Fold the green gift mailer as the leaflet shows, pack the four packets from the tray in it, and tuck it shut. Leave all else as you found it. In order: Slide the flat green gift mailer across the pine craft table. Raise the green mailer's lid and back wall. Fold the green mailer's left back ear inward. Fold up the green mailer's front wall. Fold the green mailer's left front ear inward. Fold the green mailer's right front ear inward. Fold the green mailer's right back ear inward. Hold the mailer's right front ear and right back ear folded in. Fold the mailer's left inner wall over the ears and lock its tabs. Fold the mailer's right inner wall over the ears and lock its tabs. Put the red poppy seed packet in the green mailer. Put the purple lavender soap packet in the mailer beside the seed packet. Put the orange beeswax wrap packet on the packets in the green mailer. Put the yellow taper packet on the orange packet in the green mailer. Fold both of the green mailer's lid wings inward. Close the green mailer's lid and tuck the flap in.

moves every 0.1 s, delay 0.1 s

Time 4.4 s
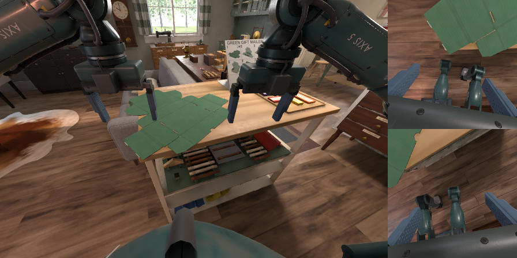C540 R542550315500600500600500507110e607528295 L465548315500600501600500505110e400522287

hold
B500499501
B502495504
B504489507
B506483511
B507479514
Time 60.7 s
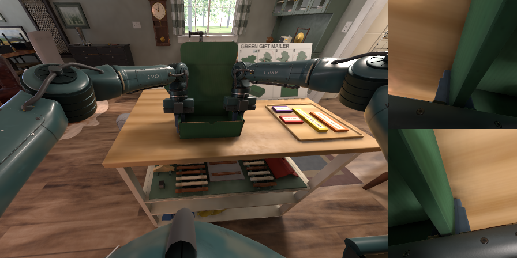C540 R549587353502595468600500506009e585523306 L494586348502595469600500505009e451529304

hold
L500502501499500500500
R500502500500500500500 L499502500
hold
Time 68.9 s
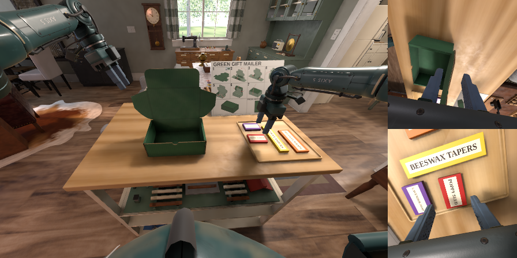C540 R577592357500600500500500400063e611522291 L440548369534594502495500600034e420513295

R500528499500499500500
R500528499
R500525500
R500521500
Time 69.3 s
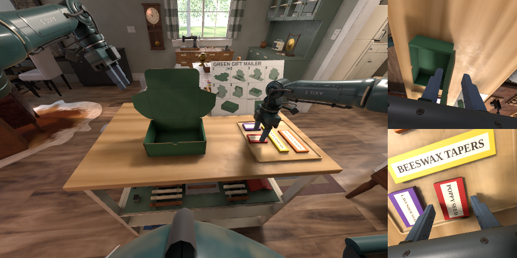C540 R577605356500600500500500400063e611527292 L440548369534594502495500600034e420513295

R500513500
hold
hold
R500499500500500500479
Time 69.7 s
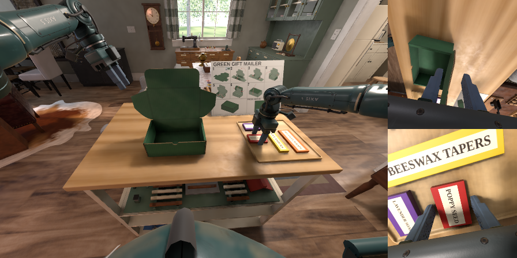C540 R577607356500600500500500400063e611529293 L440548369534594502495500600034e420513295

hold
hold
hold
hold
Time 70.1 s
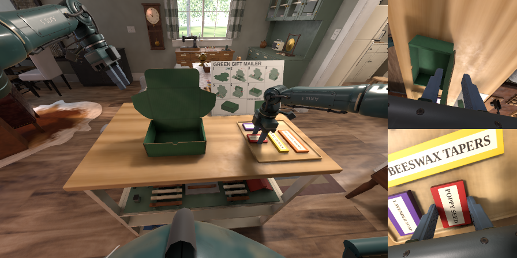C540 R577607356500600500500500400050e611528292 L440548369534594502495500600034e420513295

hold
R500486500
R498471500
R486461499500499500500
R473459497e490479502
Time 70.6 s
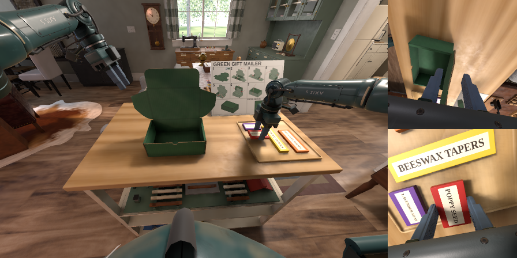C540 R575596356500600500501500400050e610524291 L440548369534594502495500600034e420513295

R459466496500498500500e483479507
R449474495500498500500
R445480495500498500500
R443483495
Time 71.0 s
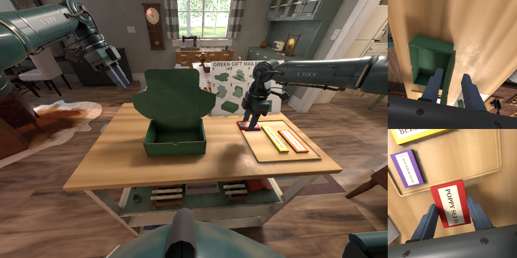C540 R551583354500600500504500400050e601517296 L440548369534594502495500600034e420513295

R442487496500499500500
R441492497e460491516
R441497498500499500500
R440499499
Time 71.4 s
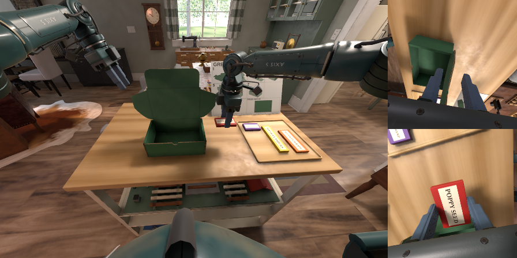C540 R525580352501600500505500400050e584513303 L440548369534594502495500600034e420513295

R441501499
R441502499500500501500
R440502499
R441502499
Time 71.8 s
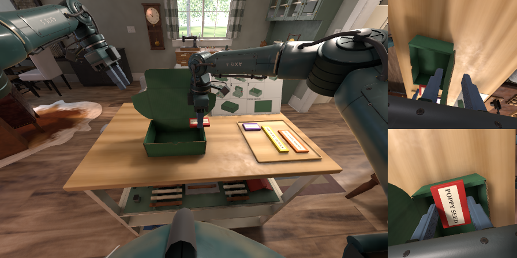C540 R499581352500600499505499400050e563516308 L440548369534594502495500600034e420513295

R441501499e443508499
R444502499
R453501500
R464501500
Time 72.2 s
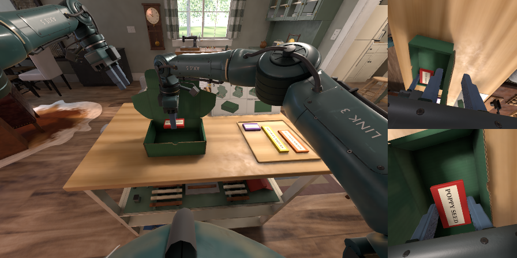C540 R479581351500600499505499400050e539521306 L440548369534594502495500600034e420513295

R481500500
R494501500
hold
hold
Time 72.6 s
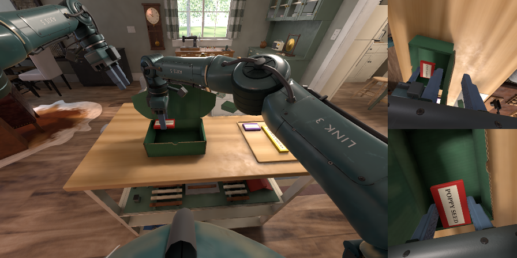C540 R474581351500600500505500400050e533523305 L440548369534594502495500600034e420513295

R500511500
R500523500
R500534501
R500539501
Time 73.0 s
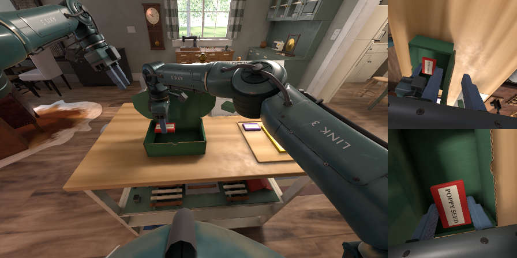C540 R474593352500600500505500400050e533528306 L440548369534594502495500600034e420513295

R499537500
R500531500
R500525501
R500520500500499500515
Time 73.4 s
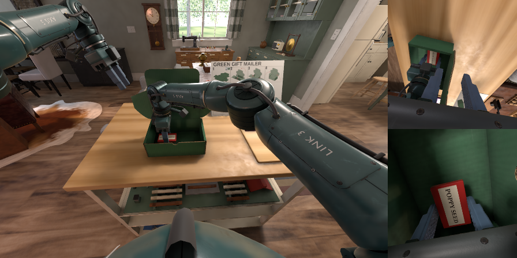C540 R474604352500600500505500400050e532535307 L440548369534594502495500600034e420513295

R500511500500499500511
hold
hold
hold
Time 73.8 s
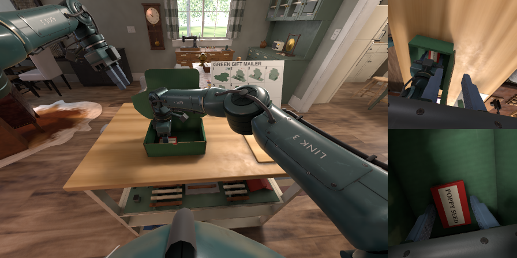C540 R474607352500600500506500400061e532537307 L440548369534594502495500600034e420513295

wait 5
R500485500
R500468500
R501454500
R507448499
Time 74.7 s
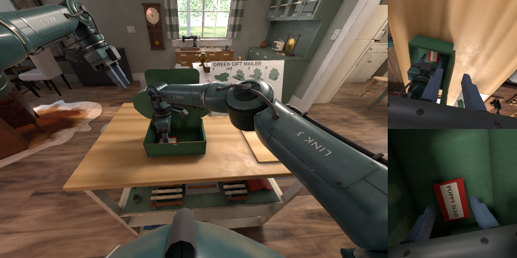C540 R474598352500600500506500400061e533530306 L440548369534594502495500600034e420513295

R523454500
R541467501e543468504
R553482501
R560493501
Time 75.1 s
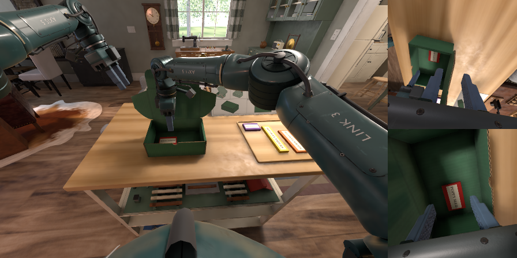C540 R489580352500600500506500400061e550517308 L440549369534594502495500600034e420513295

R562500502
R562501502
R561500501
R561500501e548496488
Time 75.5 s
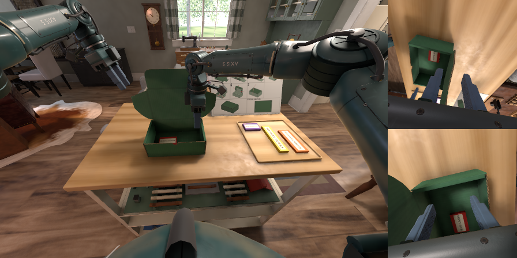C540 R516580353500600500506500400061e575515306 L440549369534594502495500600034e420513295

R561500503e544497486
R560501505
R559504511
R557508518500501499500
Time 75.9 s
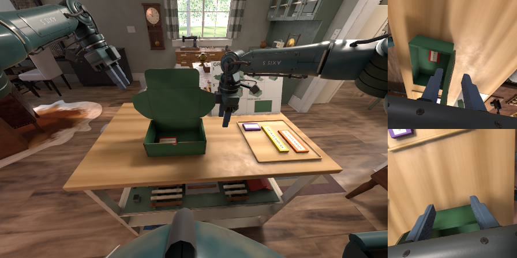C540 R540580355500600500506500400061e593515300 L440548369534594502495500600034e420513295

R553512525
R550515531500501500500
R548516533500501500500
R547515533
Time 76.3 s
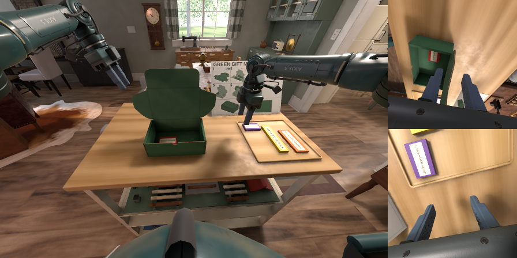C540 R565586368500600500505500400061e597522300 L440548369534594502495500600034e420513295

R538512527500501499500
R529509521
R515505512
hold
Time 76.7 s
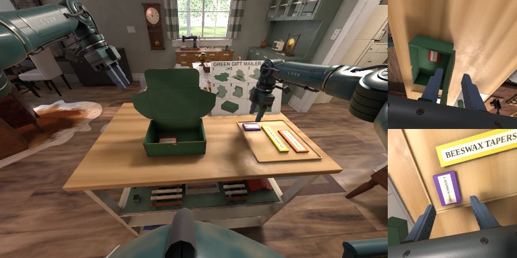C540 R578590377500600499503499400061e593528304 L440548369534594502495500600034e420513295

hold
hold
R500510501
R499522501
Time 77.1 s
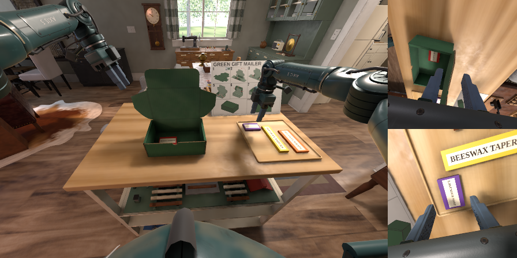C540 R578590377500600500504500400061e593529304 L440548369534594502495500600034e420513295

R499528501e499509501
R499528500501500500500
R499526500
R500523500
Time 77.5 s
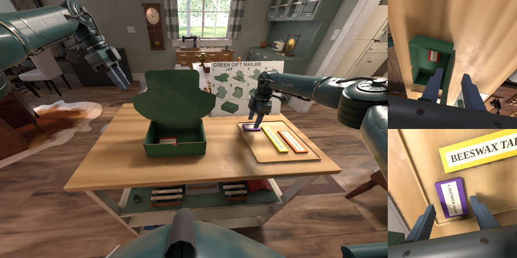C540 R578603377500600500504500400061e593535305 L440549369534594502495500600034e420513295

R500512500
R500503500
hold
R500500500500500500479
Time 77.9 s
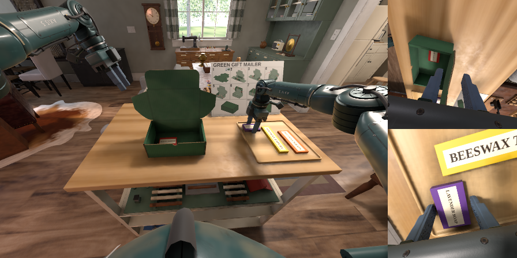C540 R578608377500600501504501400061e593536305 L440549369534594502495500600034e420513295

hold
hold
hold
hold
hold
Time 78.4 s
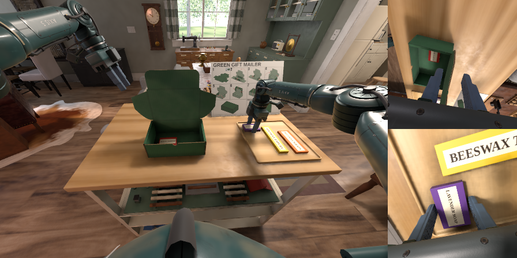C540 R578608377500600501504500400049e593536305 L440549369534594502495500600034e420513295

hold
hold
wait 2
R500486500
R498472499
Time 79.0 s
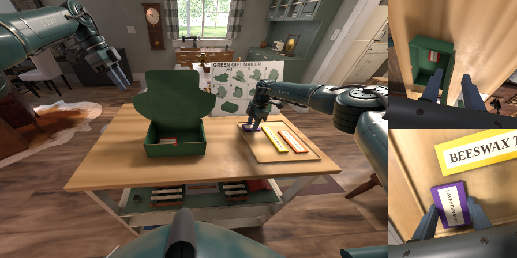C540 R578606377500600500504500400049e593535305 L440549369534594502495500600034e420513295

R489462493
R478461485
R467468477500499500500
R459477470e506477490
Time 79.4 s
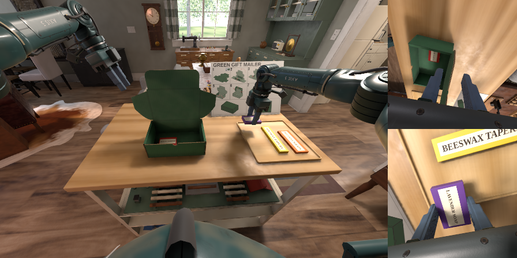C540 R569590371500600501504501400049e597525301 L440549369534594502495500600034e420513295

R454482468499499501500e501479492
R452483469e496482496
R449485473e488484501
R446489478
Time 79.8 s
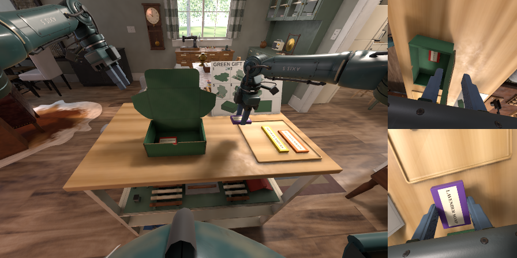C540 R548582358500600501505501400049e595516299 L440548369534594502495500600034e420513295

R445493486
R443497492
R442500496
R441502498
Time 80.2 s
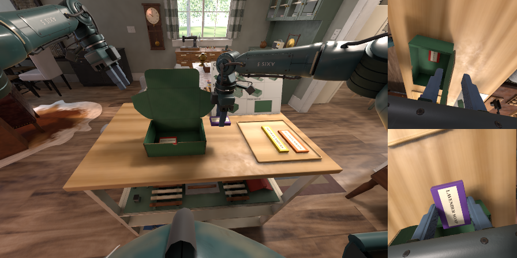C540 R520580354500600500505500400049e580515305 L440548369534594502495500600034e420513295

R442502499
R445502500e452503506
R454502500
R465501500501499500500
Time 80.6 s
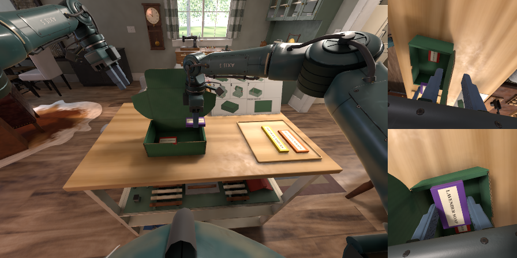C540 R500581353500600500505500400049e560516308 L440548369534594502495500600034e420513295

R481501500
hold
hold
hold
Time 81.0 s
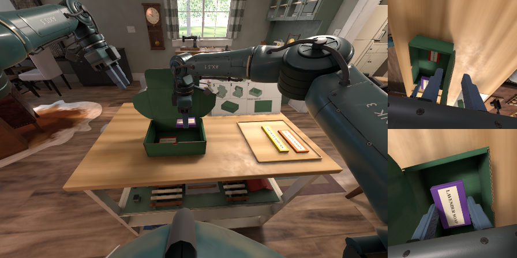C540 R495581353500600501506501400049e555517308 L440548369534594502495500600034e420513295

R500511500
R500523500
R500534500
R500539501
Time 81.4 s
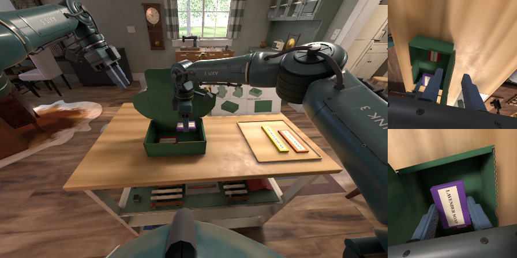C540 R495593353500600500506500400049e555522309 L440548369534594502495500600034e420513295

R500537500
R500530500
R500525500
R500520500500500500514
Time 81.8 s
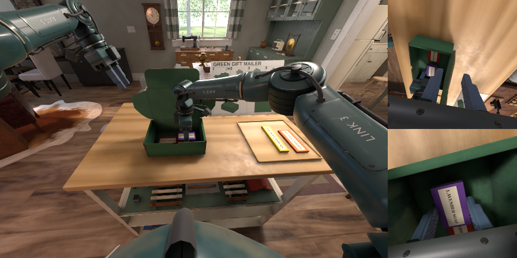C540 R495604353500600500506500400049e555529311 L440548369534594502495500600034e420513295

R500511500500500500510
hold
R500500500
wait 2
R500486500
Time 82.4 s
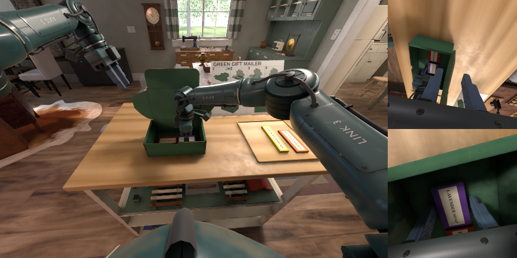C540 R495607353500600500506500400059e554531311 L440548369534594502495500600034e420513295

R500470500
R502455500
R506449499500500500507e509470493
R521454498
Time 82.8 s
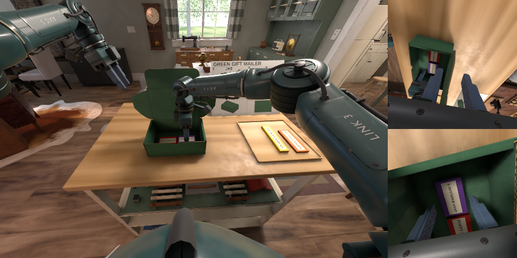C540 R496593353500600501506501400059e557521309 L440548369534594502495500600034e420513295

R538465497
R551480496
R557492495
R559499495
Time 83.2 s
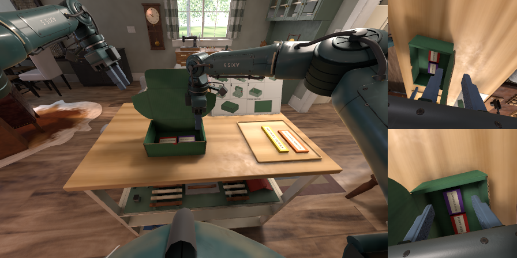C540 R517580352500600501506501400066e576514305 L440549369534594502495500600034e420513295

R559500495e547496484
R560501496499504500500
R560501498499509500500
R559504500500517500500
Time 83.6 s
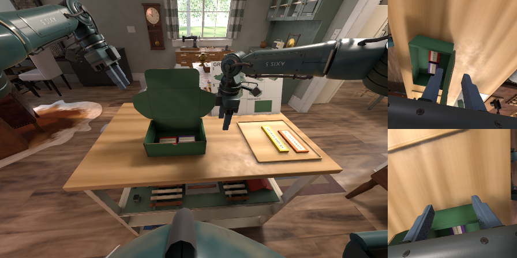C540 R539580350499600501502501400066e596514298 L440548369534594502495500600034e420513295

R559506502500525499500
R559508504499532499500e527504482
R559509505499536500500e524504482
R559509506500537500500e525512483
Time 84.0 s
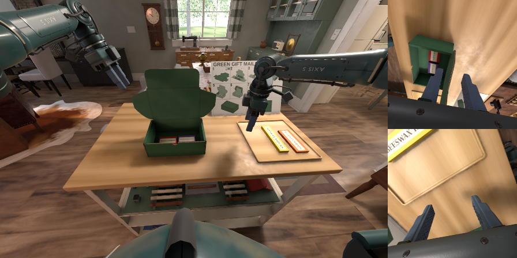C540 R565582351500600500462500408066e610516289 L440548369534594502495500600034e420513295

R558509506500537499500e523517485
R559510506500538499500e518514487
R559509505500537500500e516515488
R558509505500536500500e513515491
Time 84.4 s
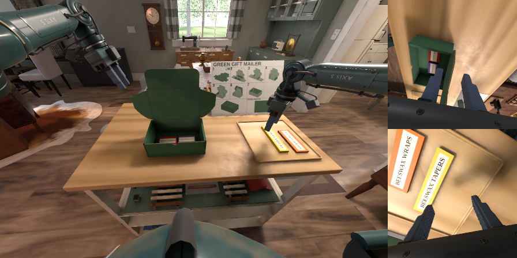C540 R591586354500600500418500443066e618523283 L440548369534594502495500600034e420513295

R555508505500535499500
R546507504500530499500
R535506503500522499500
R519503502500512500500
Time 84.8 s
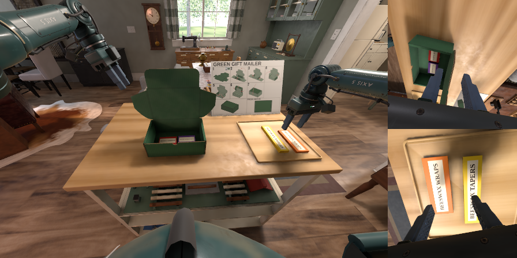C540 R613590356500600500401500488066e621527281 L440548369534594502495500600034e420513295

hold
R500500500
hold
R500502500
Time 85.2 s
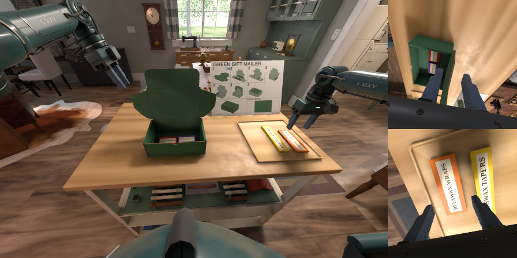C540 R616590356500600500400500495066e621527281 L440548369534594502495500600034e420513295

R500510498
R501520496500499499500
R502527495
R502528496500499500500
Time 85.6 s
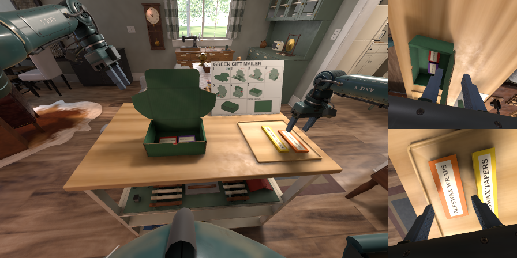C540 R616596355501600500400501494066e622529281 L440548369534594502495500600034e420513295

R501526497
R500521499
R500512500
hold
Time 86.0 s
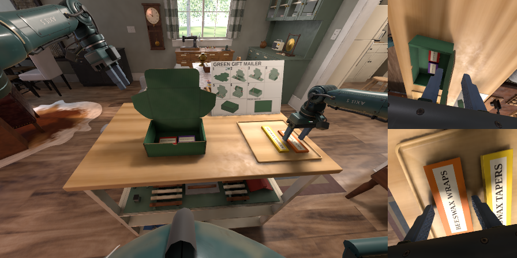C540 R617607354501600500400501493066e622533281 L440548369534594502495500600034e420513295

hold
R500500500500500500479
hold
hold
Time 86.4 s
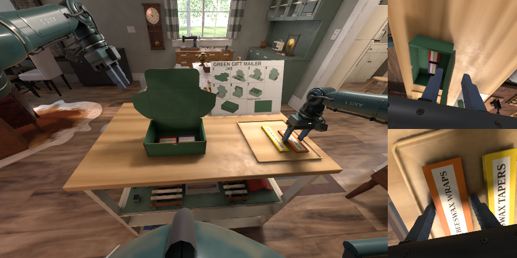C540 R617607354501600500400501493055e622533281 L440548369534594502495500600034e420513295

hold
hold
hold
R500486500
R497471500500498500500
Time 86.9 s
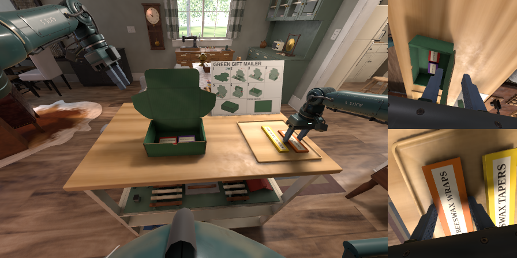C540 R617606354501600500400501493053e622532281 L440548369534594502495500600034e420513295

R484462499500491500500e500483495
R469464498500481500500e497482499
R454473498500472500500
R445484497500466500500
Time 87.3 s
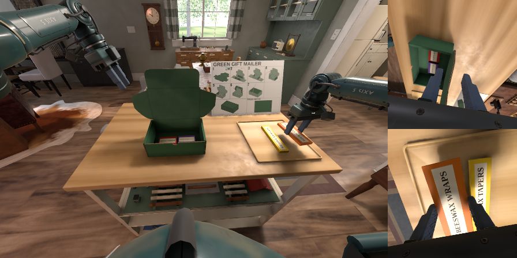C540 R604590353501600501406501467053e621525280 L440548369534594502495500600034e420513295

R442489496499464500500
R441489496499463501500
R441489497500463501500
R441489497500464500500e479489518
